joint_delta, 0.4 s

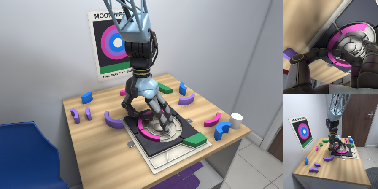R joints -33 52 -36 111 50 41 93, 645 58 32, -9 2 -100, -63 -77 4, 8, tips 0 -20 159, 30 102 172, 0 12 160, -30 103 172. Torso joints 530. Base. Camera 161 209 470, 80 -25 -55, -30 -95 -1

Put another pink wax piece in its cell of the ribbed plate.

R490488485500489515510517t500491500i500517490m500511500r500515490
